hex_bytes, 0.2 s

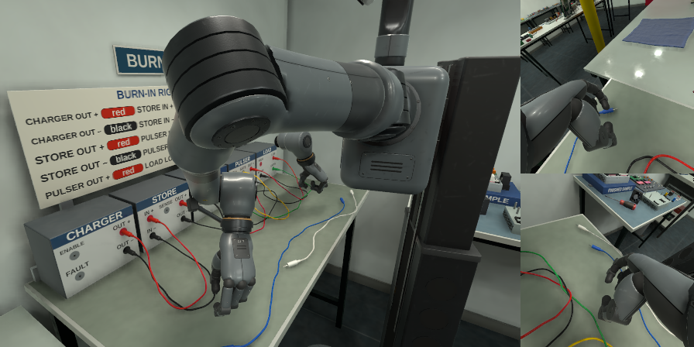R 192 411 989, -22 93 29, 96 26 -9, 12, tips 17 26 107, 26 67 109, 6 44 74, -13 40 67. L -84 414 431, -35 94 1, -41 -16 90, 12, tips 17 -26 107, 26 -67 109, 6 -44 75, -13 -40 66. Base. Camera 495, 0 33 94, 100 0 0

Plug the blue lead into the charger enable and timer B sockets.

9529E087874886B891DCC80080080080080080080080080080080080078B70D83B84883F776DE6800800800800800800800800800800800800800800800
